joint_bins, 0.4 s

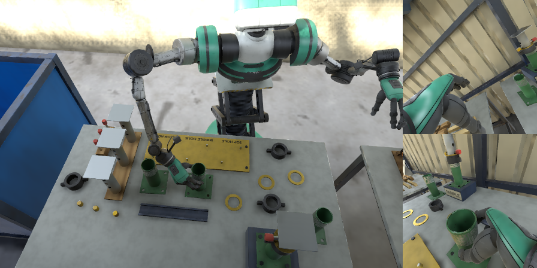R joints -45 118 8 96 30 31 109, 489 -293 105, -11 68 -72, 99 15 -1, 58, tips 15 10 125, 24 83 126, 6 83 126, -10 40 66, -21 39 60. L joints 15 54 33 129 61 -77 12, 487 370 394, 48 -5 -88, -87 9 -48, 96, tips 15 12 123, 21 -106 124, 4 -106 125, -13 -107 122, -28 -104 102. Torso joints 208. Base. Camera 965 -317 1074, -58 5 -81, 11 99 -1

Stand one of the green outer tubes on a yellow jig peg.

128 128 128 128 128 128 128 99 131 161 119 127 110 125 127 110 123 128 128 124 129 128 125 128 128 128 128 128 128 128 255 128 128 128 128 128 128 128 128 128 128 128 128 128 128 128 128 128 128 128
